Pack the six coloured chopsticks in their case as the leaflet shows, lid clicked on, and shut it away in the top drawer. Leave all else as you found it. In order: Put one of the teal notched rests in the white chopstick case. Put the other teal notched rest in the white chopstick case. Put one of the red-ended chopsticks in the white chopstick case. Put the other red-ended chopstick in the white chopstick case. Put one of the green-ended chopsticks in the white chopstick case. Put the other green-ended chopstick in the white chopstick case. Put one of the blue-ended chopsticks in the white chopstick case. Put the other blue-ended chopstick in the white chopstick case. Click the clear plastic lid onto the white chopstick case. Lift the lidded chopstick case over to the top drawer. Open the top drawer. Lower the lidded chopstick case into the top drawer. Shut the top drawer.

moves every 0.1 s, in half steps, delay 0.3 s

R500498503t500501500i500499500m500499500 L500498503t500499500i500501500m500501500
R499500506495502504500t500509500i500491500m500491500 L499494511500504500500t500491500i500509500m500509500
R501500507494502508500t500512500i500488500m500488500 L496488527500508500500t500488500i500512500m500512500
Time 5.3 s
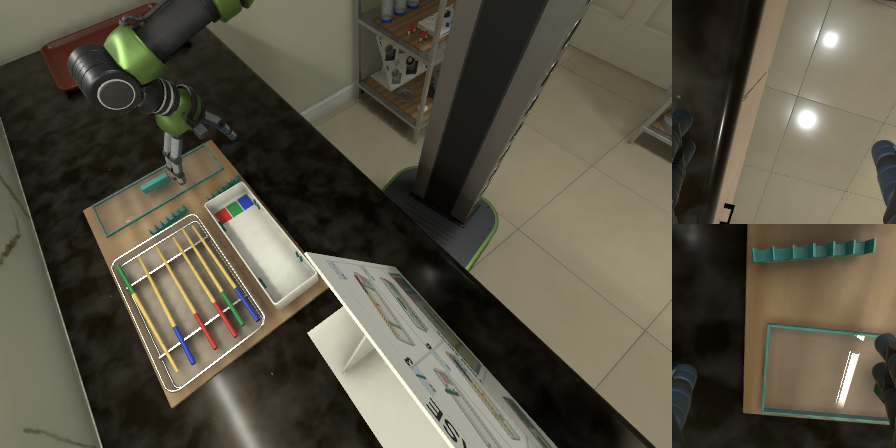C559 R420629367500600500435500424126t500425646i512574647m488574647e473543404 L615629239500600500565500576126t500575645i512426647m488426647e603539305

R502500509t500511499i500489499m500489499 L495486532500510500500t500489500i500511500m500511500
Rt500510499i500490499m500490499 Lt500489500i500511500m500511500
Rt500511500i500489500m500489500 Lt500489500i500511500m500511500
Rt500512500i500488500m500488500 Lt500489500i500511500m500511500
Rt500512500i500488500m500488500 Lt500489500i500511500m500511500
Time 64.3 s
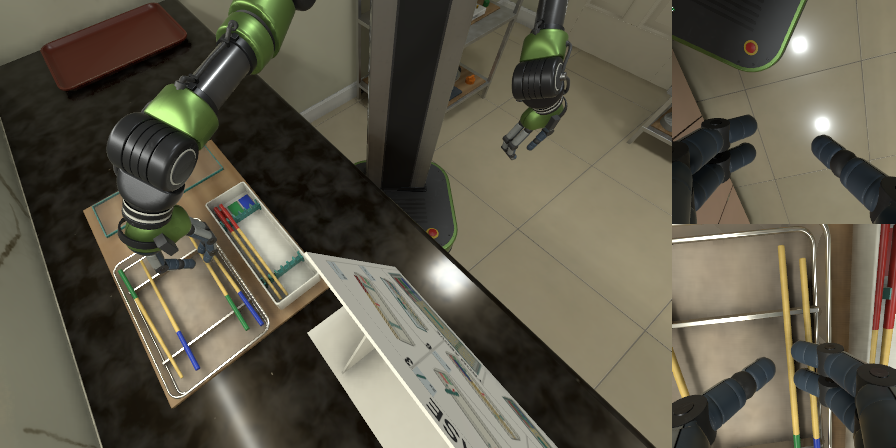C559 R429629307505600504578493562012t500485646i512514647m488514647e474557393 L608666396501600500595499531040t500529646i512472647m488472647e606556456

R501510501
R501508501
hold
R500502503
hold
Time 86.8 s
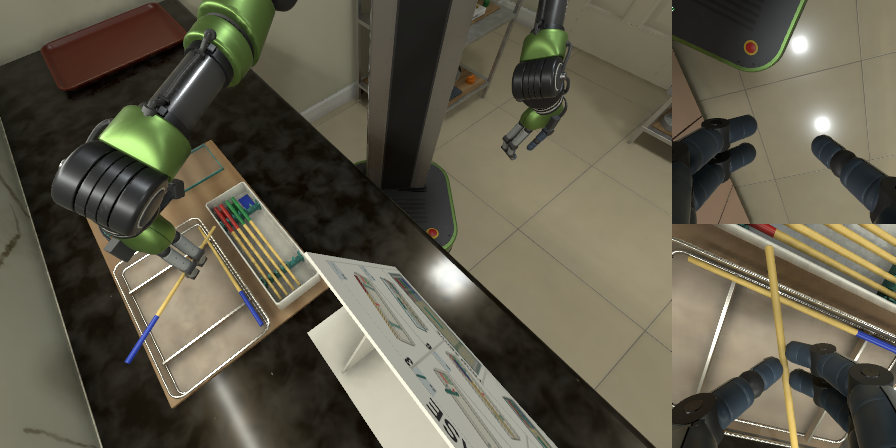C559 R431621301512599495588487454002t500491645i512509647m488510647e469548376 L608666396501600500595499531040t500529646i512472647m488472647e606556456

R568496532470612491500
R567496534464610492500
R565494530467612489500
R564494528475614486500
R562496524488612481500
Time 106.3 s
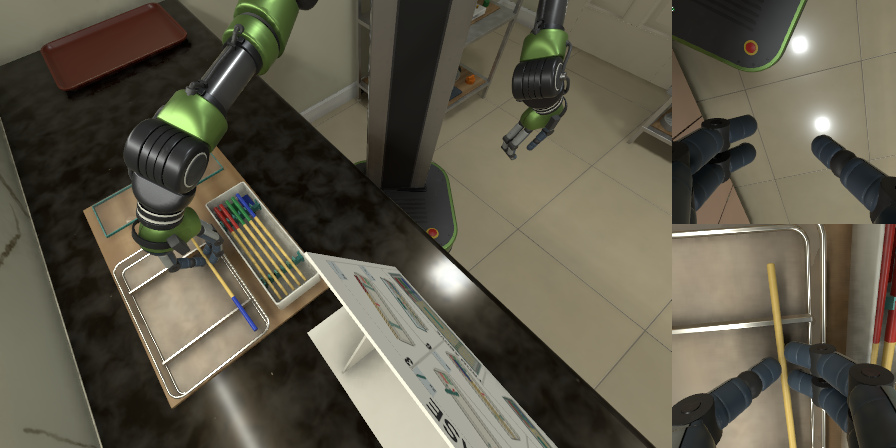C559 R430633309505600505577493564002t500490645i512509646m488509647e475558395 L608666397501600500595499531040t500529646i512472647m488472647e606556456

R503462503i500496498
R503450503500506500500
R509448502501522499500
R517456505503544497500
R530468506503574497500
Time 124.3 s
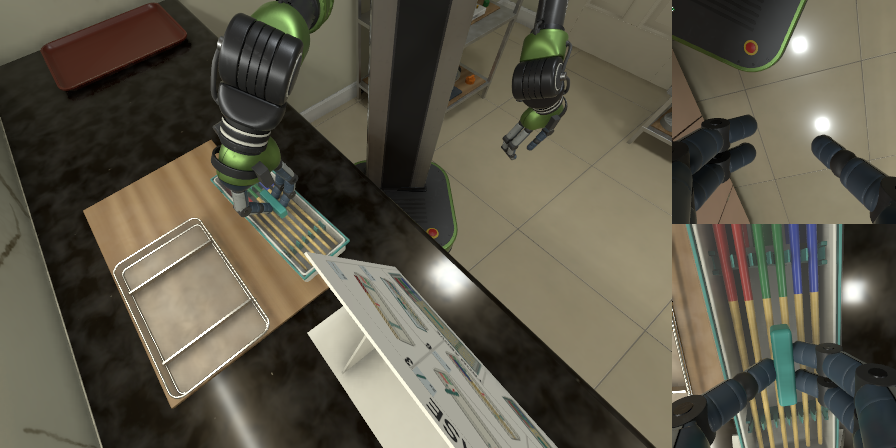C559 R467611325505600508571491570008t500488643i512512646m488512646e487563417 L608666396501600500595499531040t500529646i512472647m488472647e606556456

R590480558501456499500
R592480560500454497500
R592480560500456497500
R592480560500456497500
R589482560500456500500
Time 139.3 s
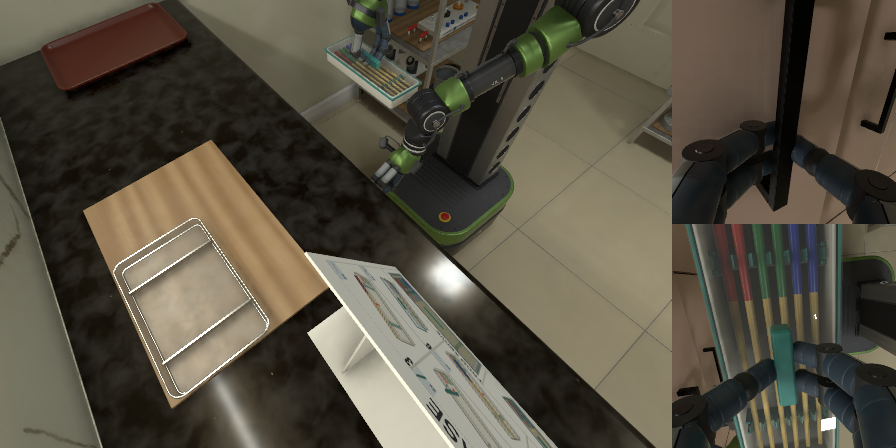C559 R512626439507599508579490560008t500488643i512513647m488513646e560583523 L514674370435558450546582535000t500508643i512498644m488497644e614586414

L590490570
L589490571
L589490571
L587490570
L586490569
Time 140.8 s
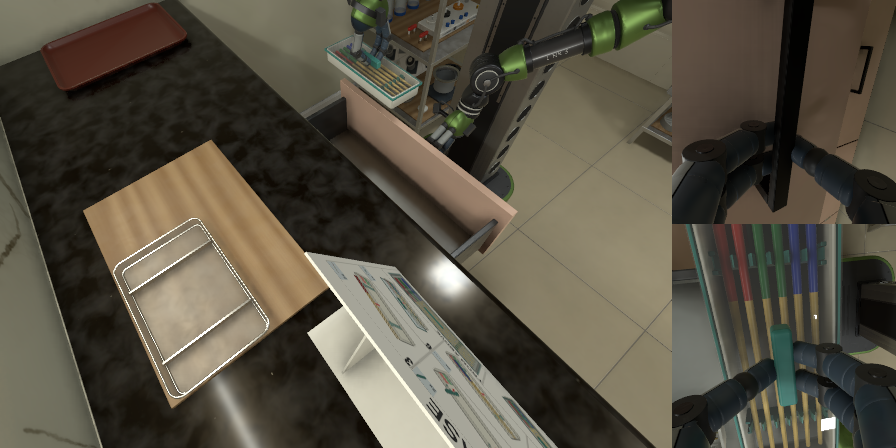C559 R512626439507599508579490560008t500488643i512513647m488513646e560583522 L550674398435558450546582535000t500508643i512498644m488497644e650580411

R491516427501500498500
R490522409
R488524402501500498500
R486526403501500498500
R489530410
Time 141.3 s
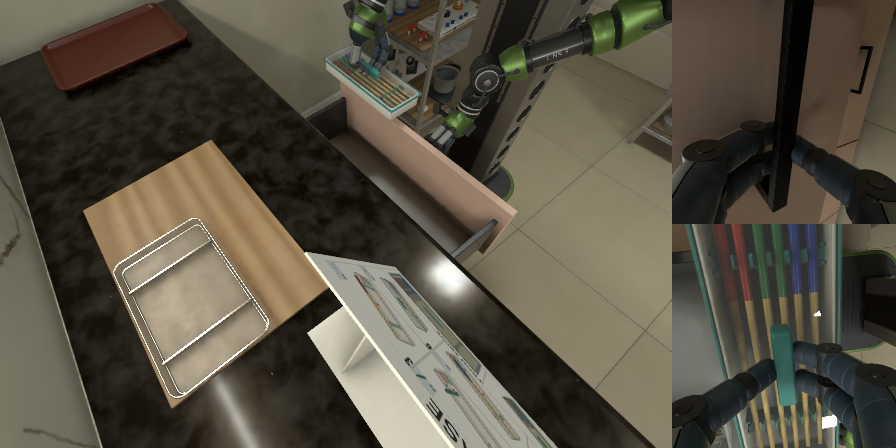C559 R511628430507599508579489560008t500488643i512513647m488513646e557585516 L550674398435558450546582535000t500508643i512498644m488497644e650580411

R491538430
R494548449
R496560472
R498570486498500499500
R501578496
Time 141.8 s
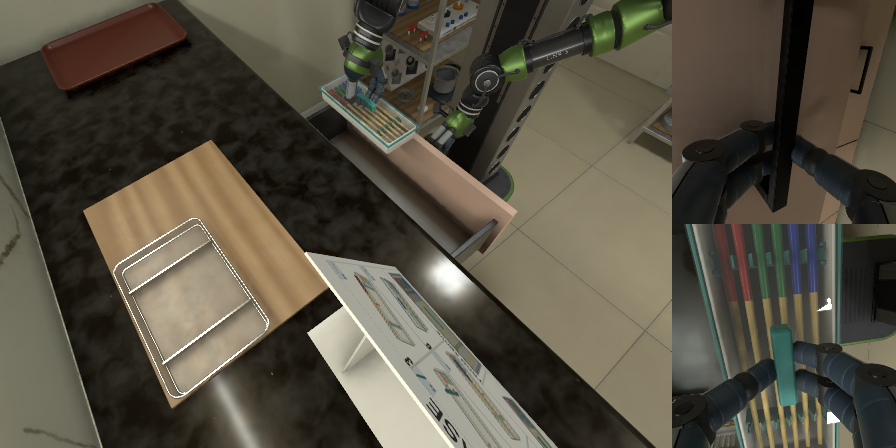C559 R508636411509599510579487560008t500488643i512513647m488513646e549586498 L550674398435558450546582535000t500508643i512498644m488497644e650580411

R502584501
R502586504
R502582504499500502500
R500568503
R502554501
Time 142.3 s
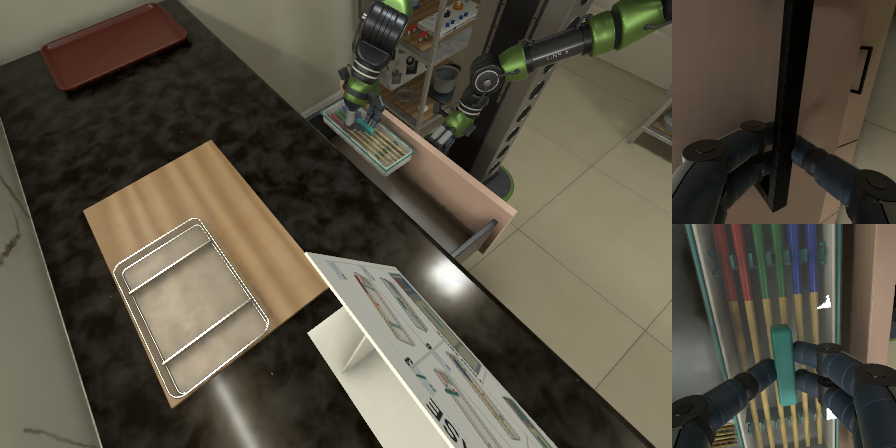C559 R507653407509599510579487560008t500488643i512513647m488513646e547585493 L550674398435558450546582535000t500508643i512498644m488497644e650580411

R502544501
R502540504
R502538504
R502536504
R500534503
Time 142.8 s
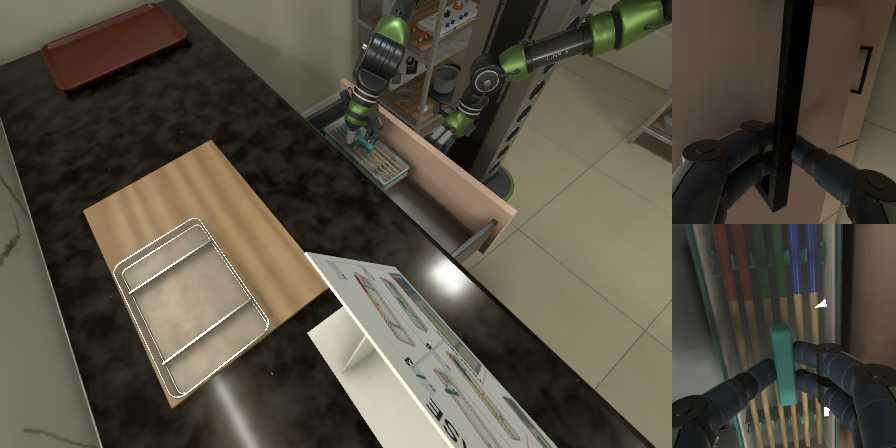C559 R507667407509599510579487560008t500488643i512513647m488513646e546585491 L550674398435558450546582535000t500508643i512498644m488497644e650580411

R502532504
R502526504
R503518502
hold
hold
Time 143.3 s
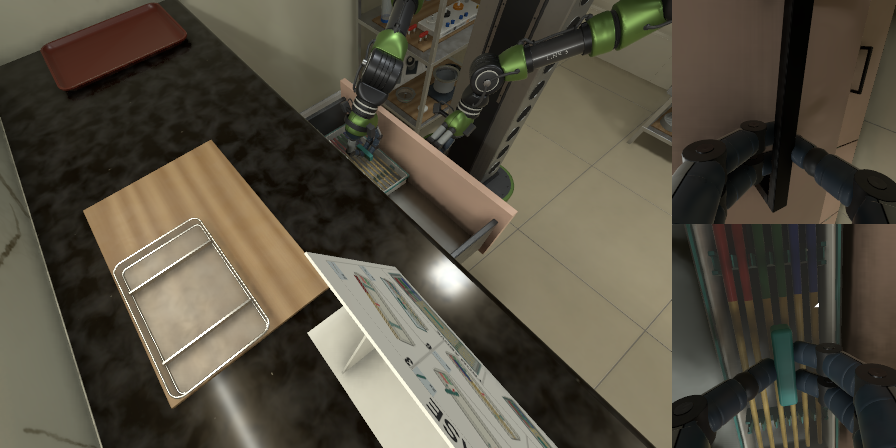C559 R507675407509599510579487560008t500488643i512513647m488513646e545585488 L550674398435558450546582535000t500508643i512498644m488497644e650580411

hold
R500496503
hold
R499496504
hold
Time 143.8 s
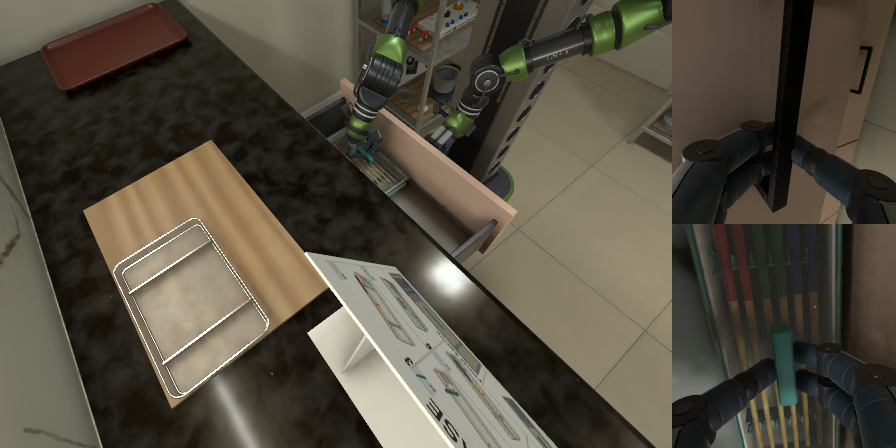C559 R508677407509599510579487560008t500488643i512513647m488513646e545584487 L550674398435558450546582535000t500508643i512498644m488497644e650580411

R501494506
hold
hold
hold
hold
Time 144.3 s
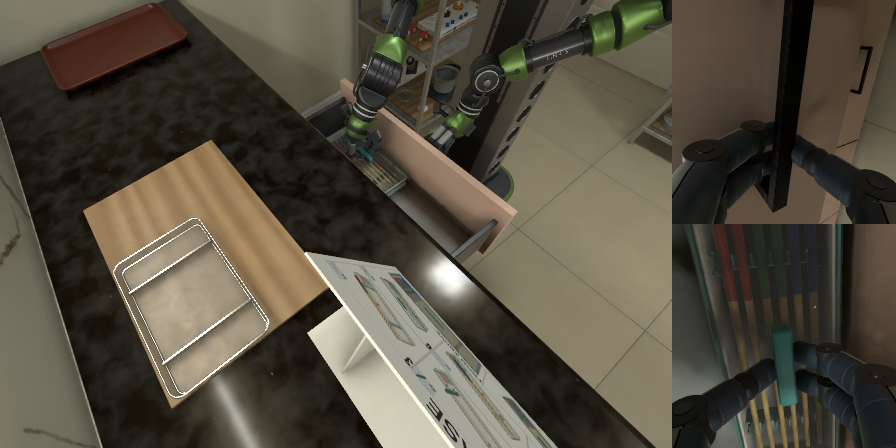C559 R507677407509599509579487560008t500488643i512513647m488513646e545584487 L550674398435558450546582535000t500508643i512498644m488497644e650580411

R500498503
R500500503
R502504501
R502506501
R503508502
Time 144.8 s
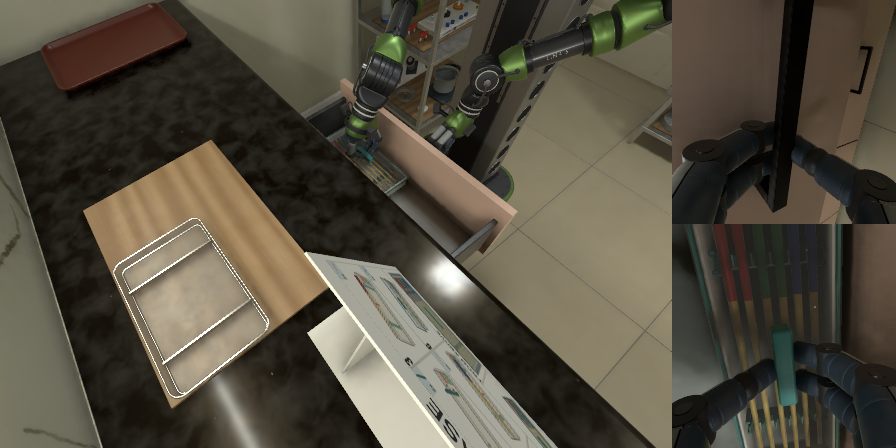C559 R507677408509599509579487560008t500488643i512513647m488513646e545585487 L550674398435558450546582535000t500508643i512498644m488497644e650580411

R502510504
R500510503
R502510501
R502510501
R502496504 L502498504
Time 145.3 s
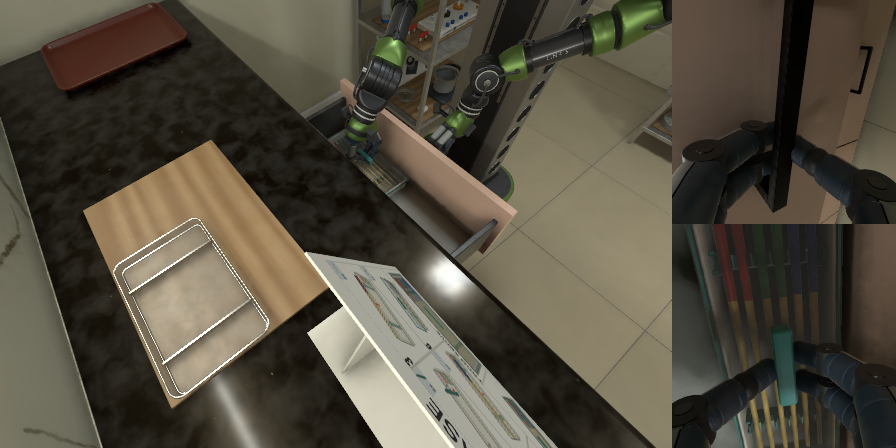C559 R507680408509599510579487560008t500488643i512513647m488513646e544584486 L550674398435558450546582535000t500508643i512498644m488497644e650580411

hold
L502496504
hold
Lt500479487m500515492
hold
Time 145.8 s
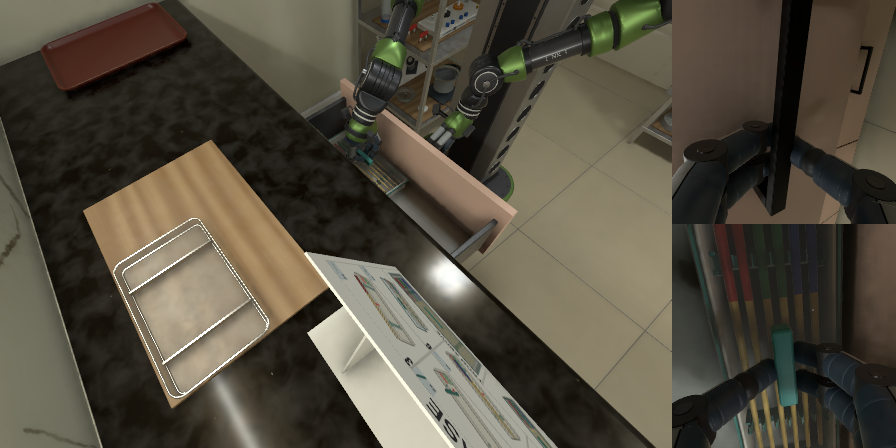C559 R507680408509599509579487560008t500488643i512513647m488513646e544584485 L550675398435558450546582535000t500506642i512499644m488499643e649580411

R502498501t500520489i500482492m500482492
Rt500509496i500492497m500492497
Rt500499500i500501500m500501500
Rt500498500i500502500m500502500
Rt500498500i500502500m500502500
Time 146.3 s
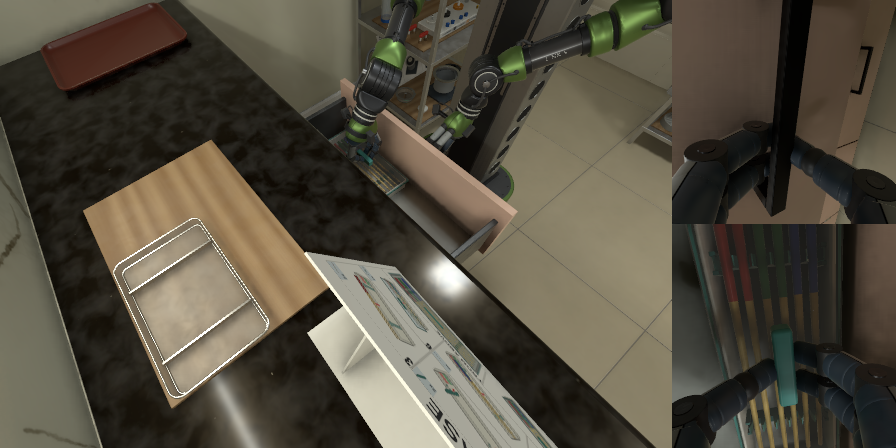C559 R507680408509599509579487560008t500488643i512513647m488513646e544584485 L550675398435558450546582535000t500506642i512499644m488499643e649581412

hold
Rt500499500
R502494504
R502488504t500499500
R502472504
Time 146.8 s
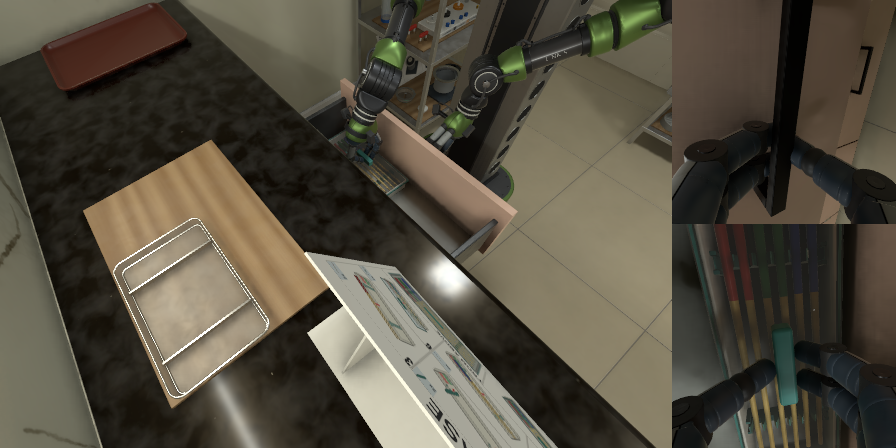C559 R507680407509599509579487560013t500486643i512516647m488516646e544584485 L550675398435558450546582535000t500506642i512499644m488499643e649581412

R500452503
R502426501
R502406501t500500501i500502500m500501500
R502392501t500499501m500502500
R500384503t500498501
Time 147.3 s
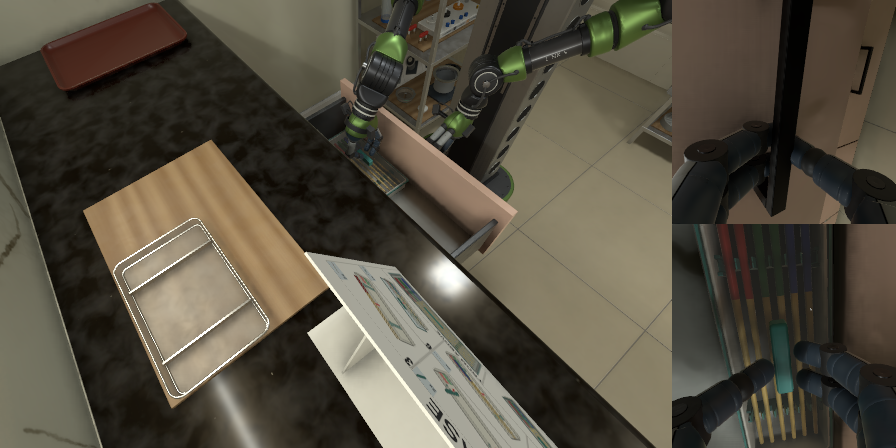C559 R507675407509599509579488560014t500484643i512516647m488516646e545585487 L550675398435558450546582535000t500506642i512500644m488499643e649581411

R500382503t500498501
R500382503t500498501
R500388513501502498500
R498396529500506500500
R493412555499510502500t500499500
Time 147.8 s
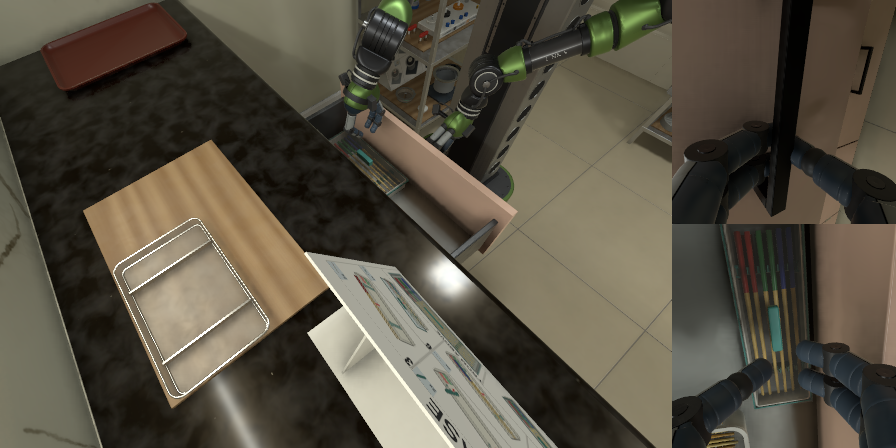C559 R507652407508599509579488560018t500483645i512517647m488517646e547585493 L550675398435558450546582535000t500506642i512499644m488499643e649581412

R489426580499516502500
R484440602498520503500
R481446612498524503500
R482450615496524505500
R484452612498524503500
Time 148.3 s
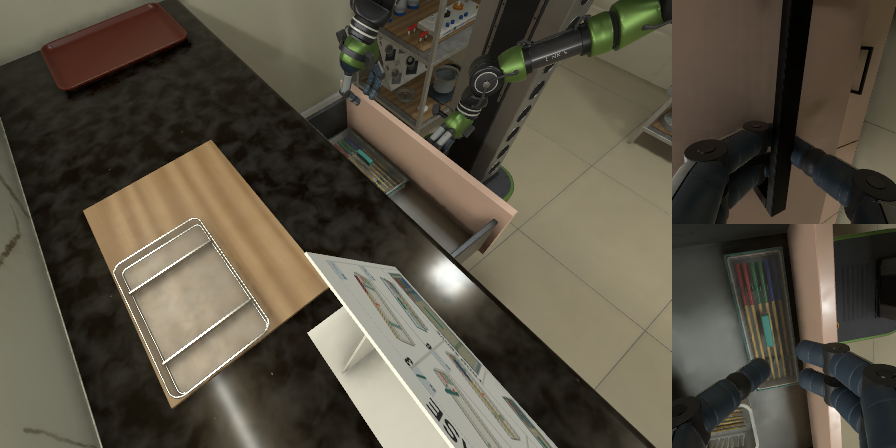C559 R506632417508599507583489555019t500481645i512518647m488518646e549586500 L550675398435558450546582535000t500506642i512500644m488499643e649581411

R488460594498520503500
R491470571499516502500
R494482544
R498490522
hold
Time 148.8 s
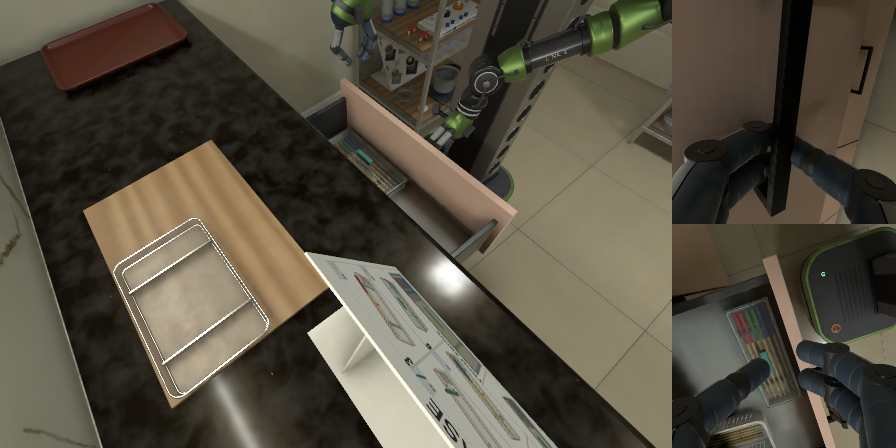C559 R502623439507600503591492541019t500481645i512518647m488518646e558585515 L550675398435558450546582535000t500506642i512500644m488499643e649581412

hold
hold
hold
hold
R502500501
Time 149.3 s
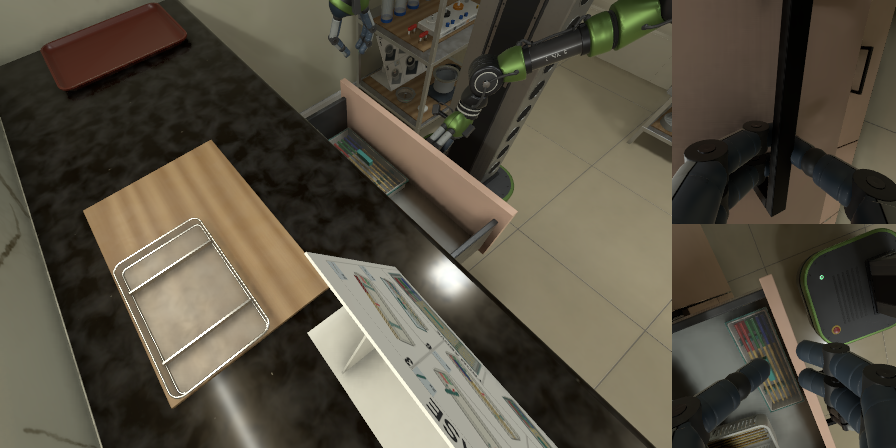C559 R501621443507600503592492538019t500481645i512518647m488518646e561584517 L550675398435558450546582535000t500506642i512500644m488499643e649581412

hold
hold
R503498502
hold
hold
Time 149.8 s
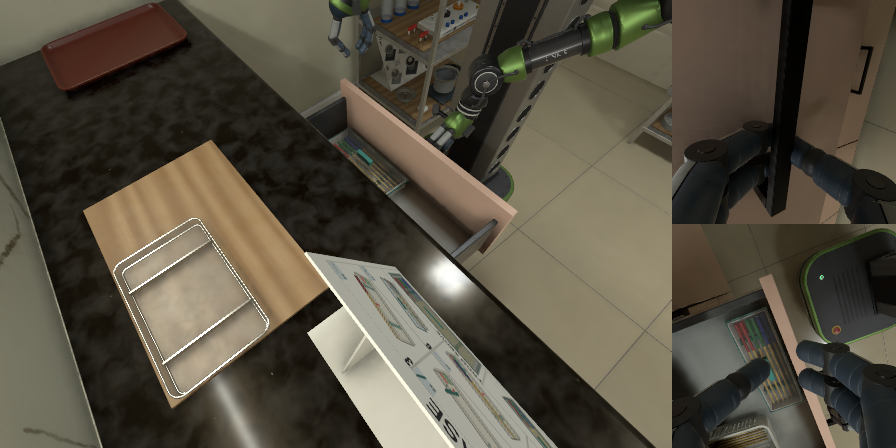C559 R501621442507600503592492538019t500481645i512518647m488518646e561584517 L550675398435558450546582535000t500506642i512500644m488499643e649581412

hold
L502494501
L497492498
L487492490
R502500501 L475492483i500514492m500514492
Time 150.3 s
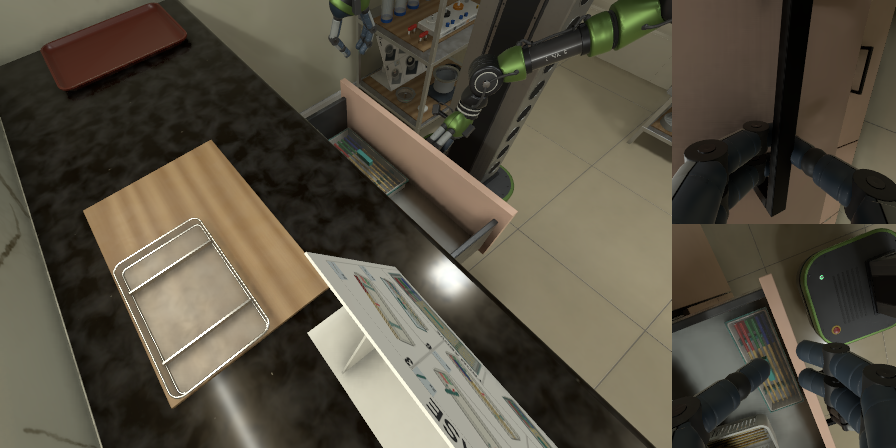C559 R501621442507600503592492538019t500481645i512518647m488518646e561584517 L550675398435558450546582535000t500506642i512500644m488499643e649581412

L459494471t500478487
L447494461
L436494453
L439494458
hold
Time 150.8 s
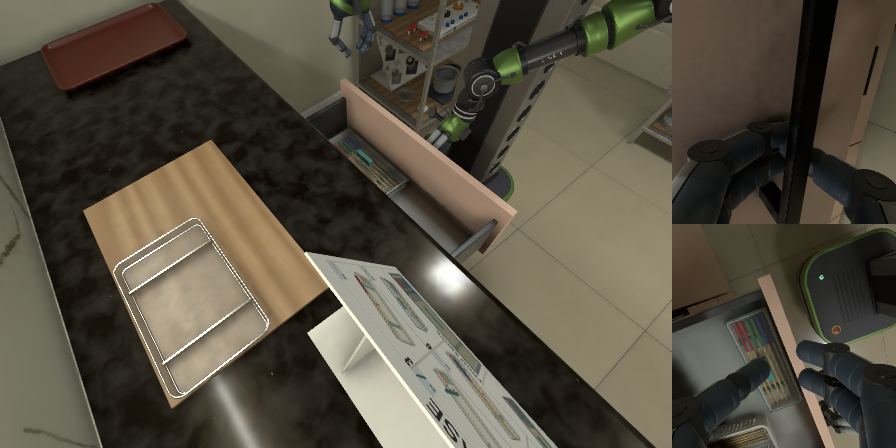C559 R502621443507600503592492538019t500481645i512518647m488518646e561584517 L546674395435558450546582535000t500506642i512503642m488503642e647581414

hold
hold
L491494495
hold
hold
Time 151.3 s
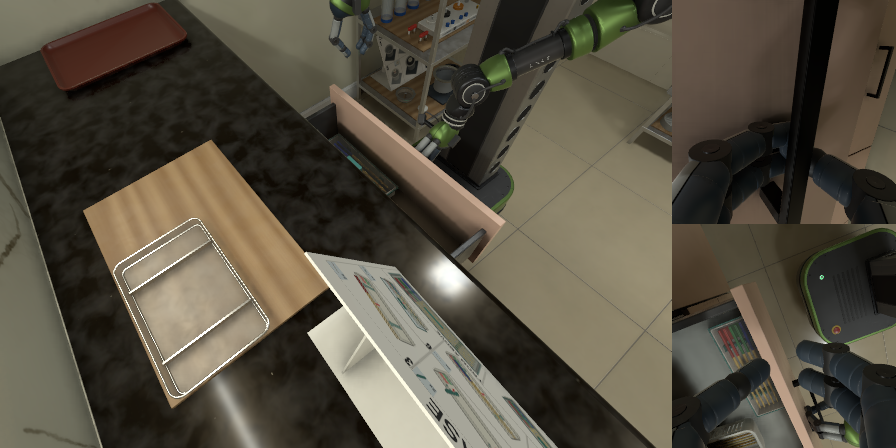C559 R502621442507600503592492538019t500481645i512518647m488518646e561584517 L539674389435557450545582535000t500506642i512503642m488503642e641583417

L500500500500500500500
hold
hold
hold
hold
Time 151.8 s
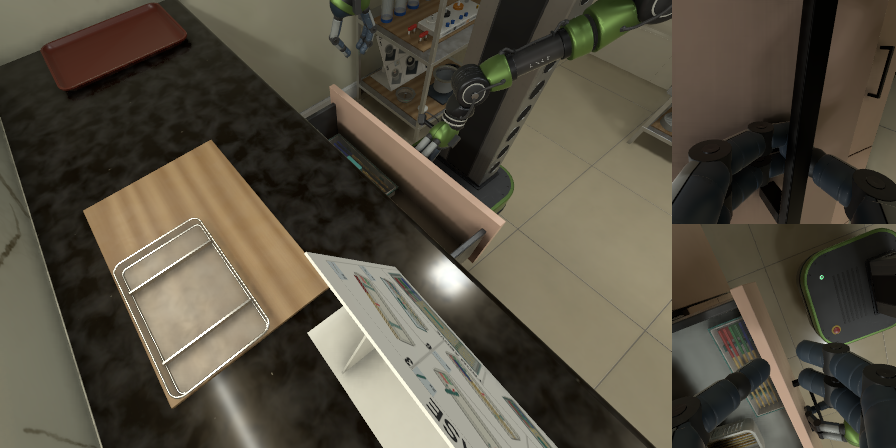C559 R502621443507600503592492538019t500481645i512518647m488518646e561584517 L539675389435557449545582534000t500505642i512503642m488503642e640583417

L495498496
L491498493
L483498487
L472498478
L456498466
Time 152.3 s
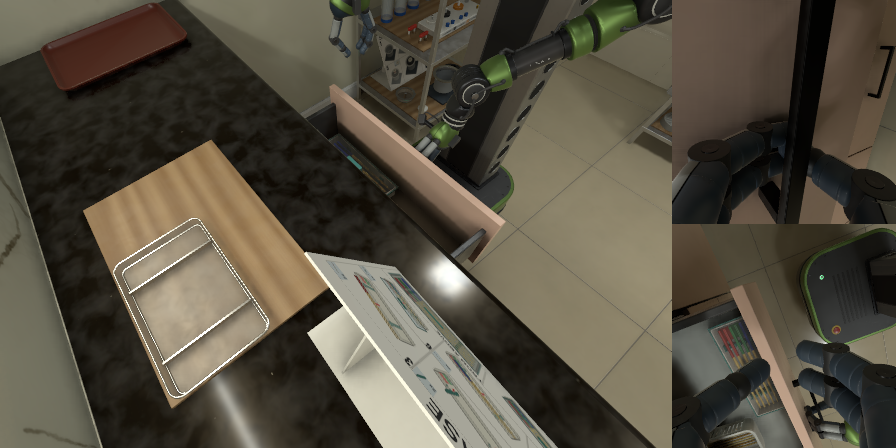C559 R502621443507600503592492538019t500481645i512518647m488518646e560584517 L539675389435557450545582534000t500505642i512502643m488502642e641583417

L443498456
L430498446
L423500440
L419500438
L418500436
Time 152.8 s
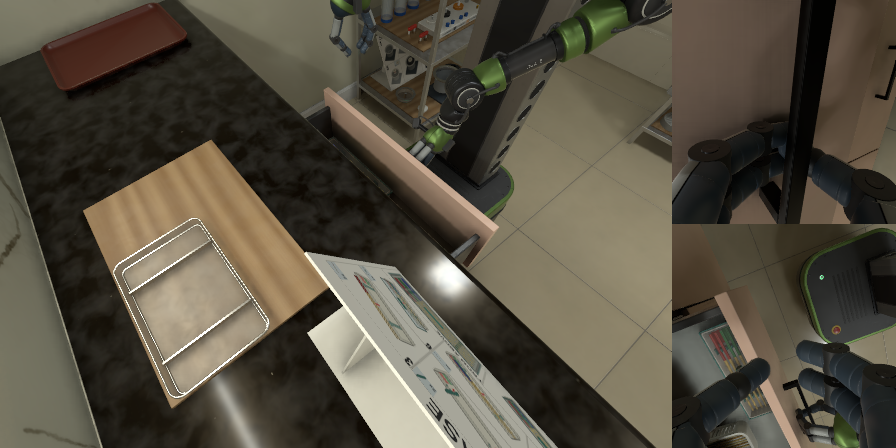C559 R502621443507600503592493538019t500481645i512518647m488518646e561584517 L534675385435556449545583534000t500505642i512503642m488503642e636584418

L418498436
L419498438
L423498440
L430498446
L440498453
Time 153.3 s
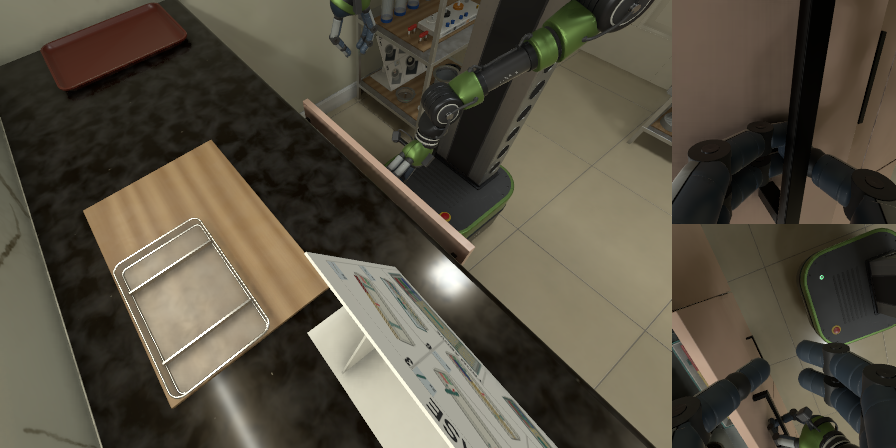C559 R502621443507600503592493538019t500481645i512518647m488518646e561584517 L519675374435556449545583534000t500505642i512503642m488503642e621586416

L451500462
L457500467
L462498471
L468498476
L475498480
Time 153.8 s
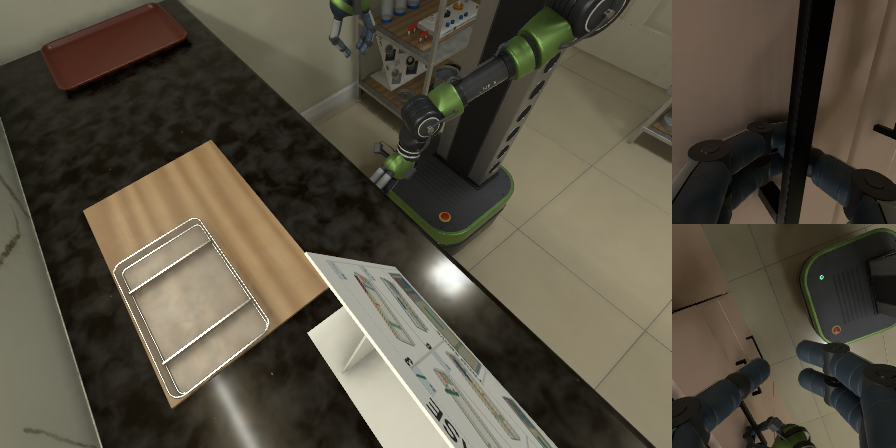C559 R502621443507600503592493538019t500481645i512518647m488518646e561584517 L508675365435556449545583534000t500505642i512503642m488503642e607585411

L481498485
hold
hold
hold
hold
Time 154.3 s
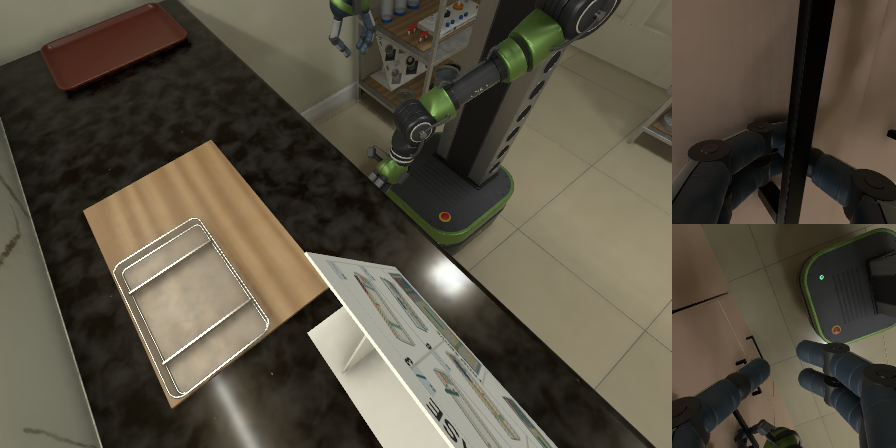C559 R502621443507600503592492538019t500481645i512518647m488518646e561584517 L504675362435557449545582534000t500505642i512503642m488503642e602584409

hold
L489500491
L486500489
L483500487
L479498484
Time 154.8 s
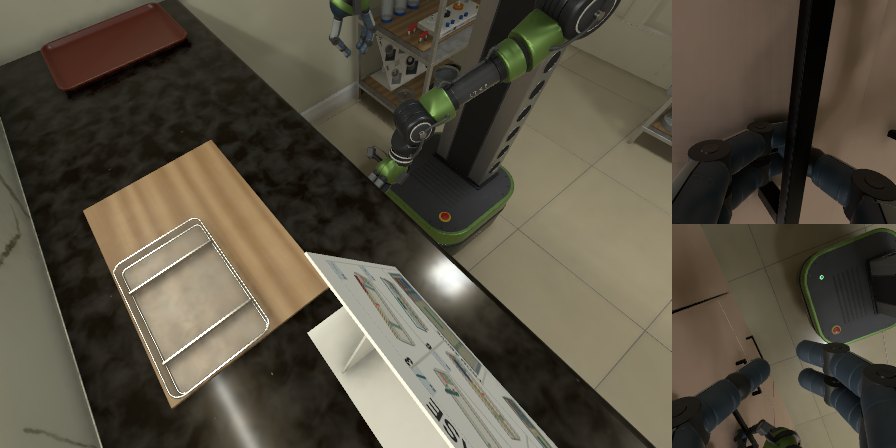C559 R502621443507600503592493538019t500481645i512518647m488518646e561584517 L504675362435557449545582534000t500505642i512503642m488503642e602584409

L479500484
L478498483
L475500480
L498500499i500512493
hold
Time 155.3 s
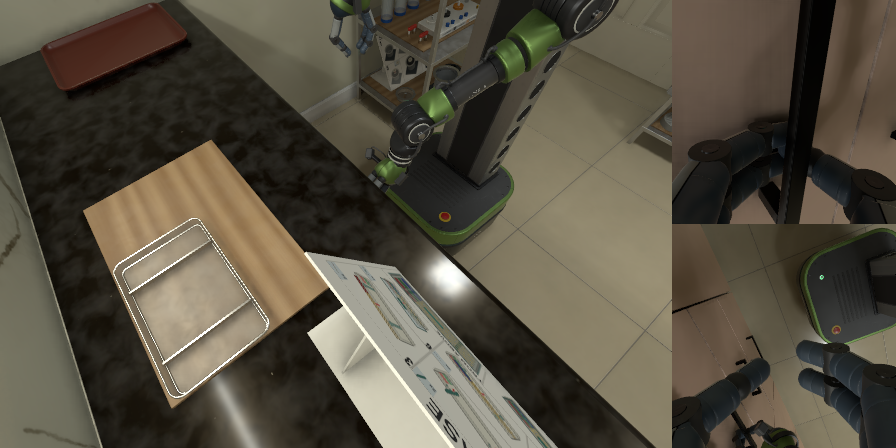C559 R502621443507600503592493538019t500481645i512518647m488518646e561584517 L503675361435556449545583534000t500505642i512503642m488503642e600584408

hold
Lm500512493
hold
hold
L498498499t500482489i500510494m500510494
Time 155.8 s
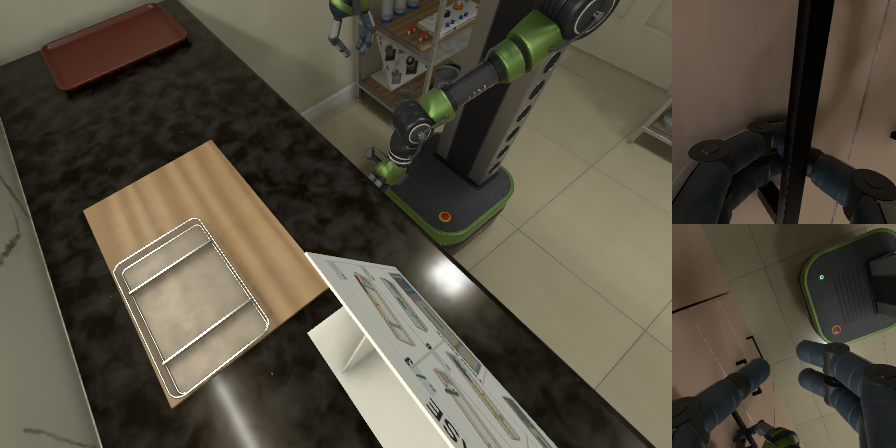C559 R501621442507600503592492538019t500481645i512518647m488518646e560584517 L503675361435556449545583534000t500504642i512503643m488502642e601584409

L502496501t500496497i500497499m500496499
L506496505t500515503i500482503m500482503
L511494509t500522504i500476504m500475504
L514494511t500523504i500475504m500472505
L514492511t500512502i500474503m500474503
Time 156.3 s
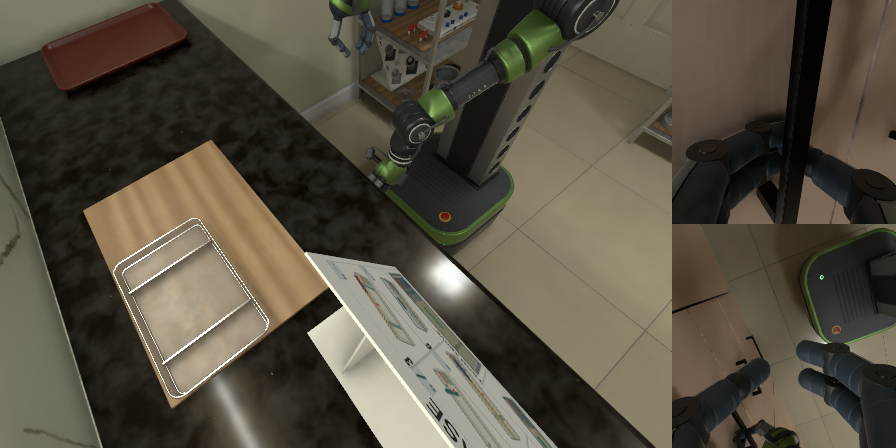C559 R501621442507600503592492538019t500481645i512518647m488518646e560584517 L504675362435557450545582534000t500505642i512500643m488500642e601584409

L511494509i500477501m500478502
L508496506i500481501m500482501
Lm500486501
L499496502m500490501
L500494503i500493502
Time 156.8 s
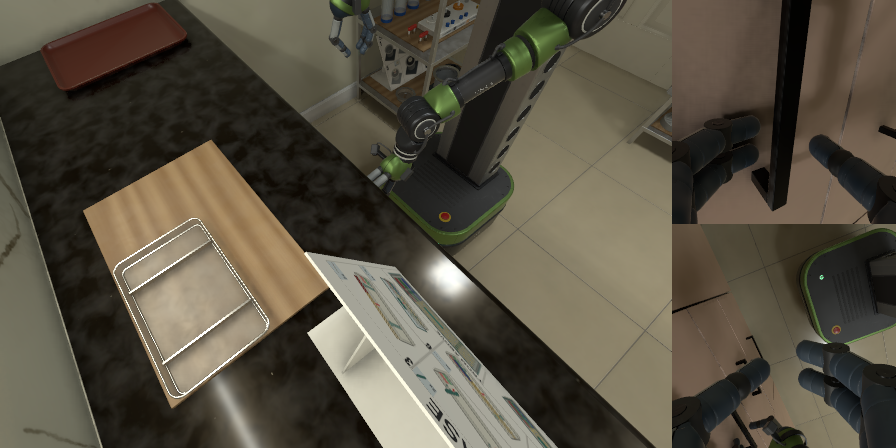C559 R502621443507600503592492538019t500481645i512518647m488518646e561584517 L507674364435557450546582535038t500527646i512472646m488473646e605585410

L505492506i500494502m500494502
L514490511i500496502m500496502
L524488518i500498502m500498502
L536486528i500503501m500502501
L546480536i500508499m500508499
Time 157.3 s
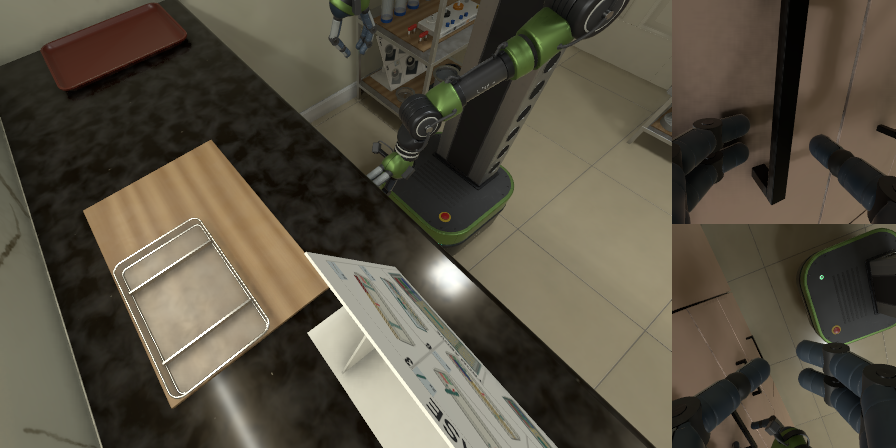C559 R502621442507600503592492538019t500481645i512518647m488518646e561584517 L508673365435557450545582535044t500528646i512466647m488466647e607585411

L554474542i500508499m500509499
L560470544i500506499
L560468547
L557468544
L546474536
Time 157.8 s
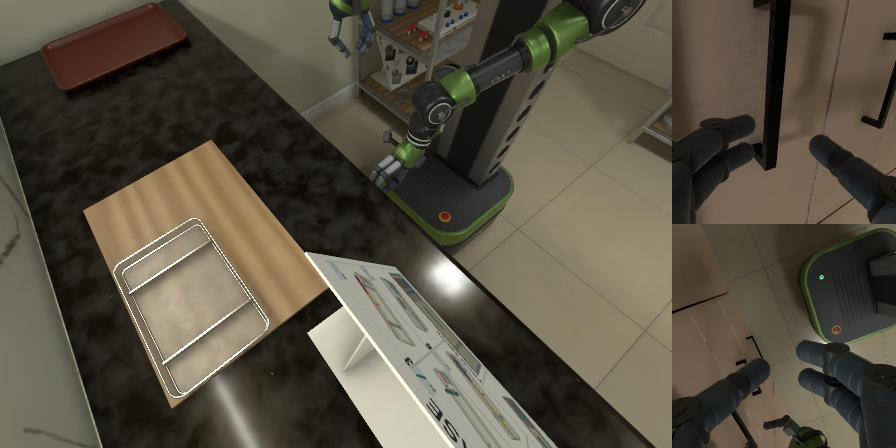C559 R502621442507600503592492538019t500481645i512518647m488518646e561584517 L516669371435557450546582535039t500528646i512472647m488472647e617586415

L534480524
L520488513
L509494507
hold
hold
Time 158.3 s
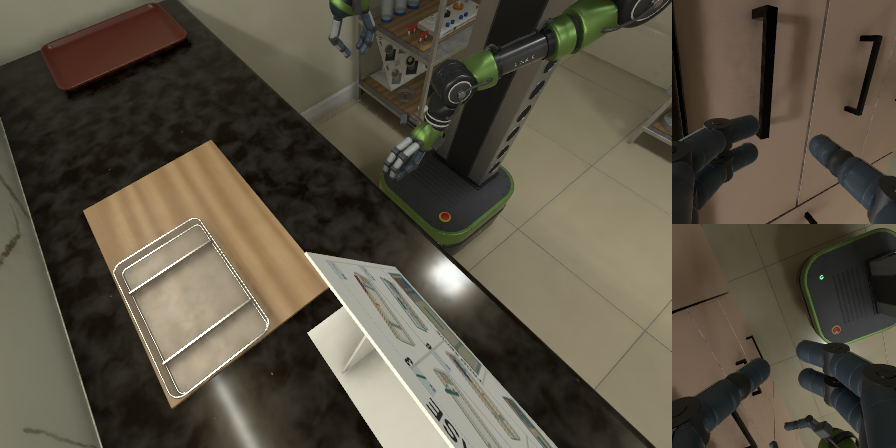C559 R502621442507600503592492538019t500481645i512518647m488518646e561584517 L526664379435557450545582535037t500528646i512473647m488474647e631585418

hold
hold
hold
hold
hold
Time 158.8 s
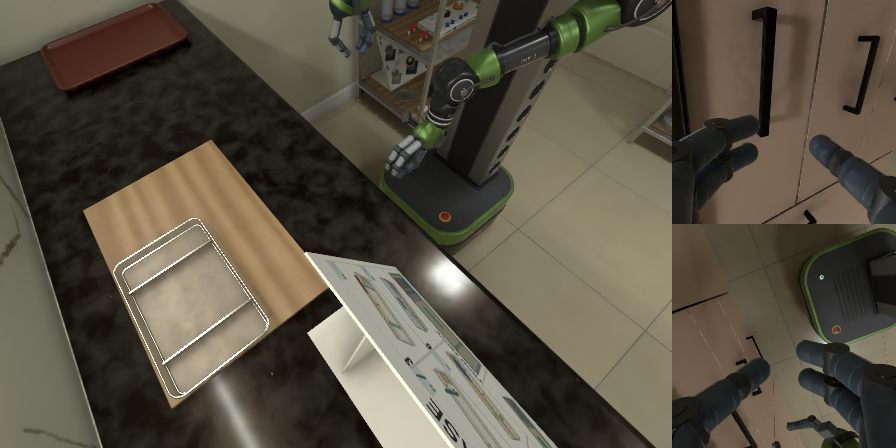C559 R502621442507600503592492538019t500481645i512518647m488518646e561584517 L526664379435557450545582535037t500528646i512473647m488474647e633585418

hold
hold
hold
hold
hold
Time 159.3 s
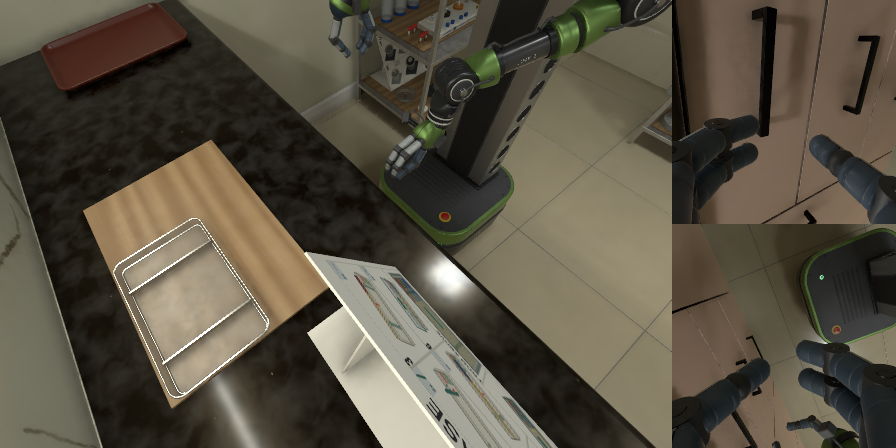C559 R502621442507600503592492538019t500481645i512518647m488518646e561584517 L526664379435557450545582535037t500528646i512473647m488474647e633585418

hold
hold
hold
hold
hold
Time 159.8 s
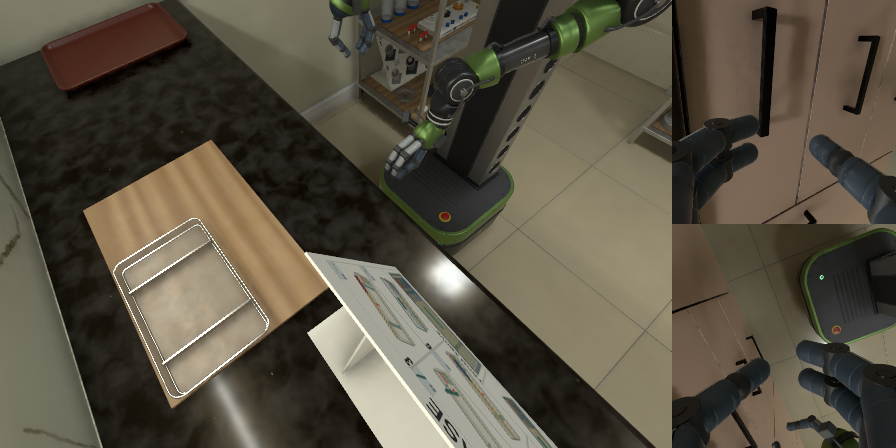C559 R502621442507600503592492538019t500481645i512518647m488518646e561584517 L526664379435557450545582535037t500528646i512473647m488474647e633585418

done
